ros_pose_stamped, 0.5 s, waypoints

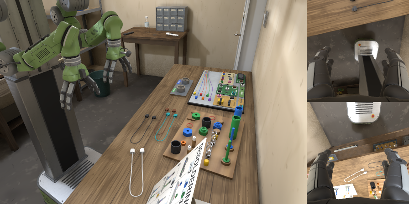R 377 -87 1009, 0 0 -100, 0 100 0, 126, tips 18 -74 147, 18 74 147, -18 74 147, -18 -74 147. L 350 167 1009, 0 0 -100, 0 -100 0, 126, tips 18 74 147, 18 -74 147, -18 -74 147, -18 74 147. Base. Camera 1043 -535 1427, -49 71 -51, 83 55 -3
right_pose: {position: {x: 0.3768, y: -0.0871, z: 1.0094}, orientation: {x: 0.000, y: 1.000, z: -0.001, w: 0.000}}
right_gripper: {position: 0.1261}
right_thumb: {thumb_x: 0.0184, thumb_y: -0.0738, thumb_z: 0.1467}
right_index: {index_x: 0.0184, index_y: 0.0736, index_z: 0.1467}
right_middle: {middle_x: -0.0184, middle_y: 0.0736, middle_z: 0.1467}
right_ring: {ring_x: -0.0184, ring_y: -0.0736, ring_z: 0.1467}
left_pose: {position: {x: 0.3502, y: 0.1671, z: 1.0092}, orientation: {x: 1.000, y: 0.001, z: 0.001, w: 0.002}}
left_gripper: {position: 0.1261}
left_thumb: {thumb_x: 0.0184, thumb_y: 0.0740, thumb_z: 0.1466}
left_index: {index_x: 0.0184, index_y: -0.0741, index_z: 0.1465}
left_middle: {middle_x: -0.0184, middle_y: -0.0741, middle_z: 0.1465}
left_ring: {ring_x: -0.0184, ring_y: 0.0741, ring_z: 0.1465}
base: {forward: 0.0000, left: 0.0000, turn_left: 0.000}

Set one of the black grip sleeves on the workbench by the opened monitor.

right_pose: {position: {x: 0.3785, y: -0.0889, z: 1.0085}, orientation: {x: 0.000, y: 1.000, z: -0.001, w: 0.000}}
left_pose: {position: {x: 0.3520, y: 0.1652, z: 1.0088}, orientation: {x: 1.000, y: 0.001, z: 0.001, w: 0.001}}
base: {forward: 0.1117, left: -0.0679, turn_left: -0.151}
